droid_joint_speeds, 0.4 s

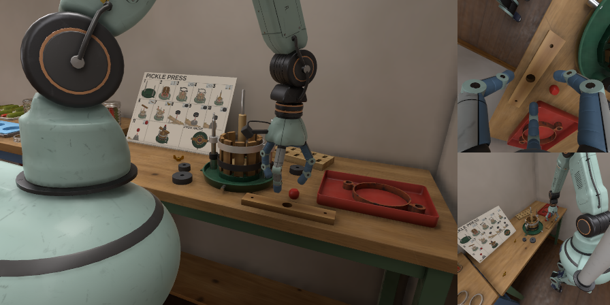R joints 35 30 124 7 23 -43, 322 -232 81, 0 0 -100, 100 3 0, 74, tips 0 -45 147, 39 23 146, -39 22 147. Torso joints 315. Base. Camera -321 -384 366, 86 39 -32, 42 -91 2

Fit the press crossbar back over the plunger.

[0.03, 0.30, -0.14, 0.06, -0.16, -0.09, 0.48, 0.000, 0.000, 0.000, 0.000, 0.000, 0.000, 0.000, 0.000, 0.000, 0.000, 0.000, 0.000, 0.000]
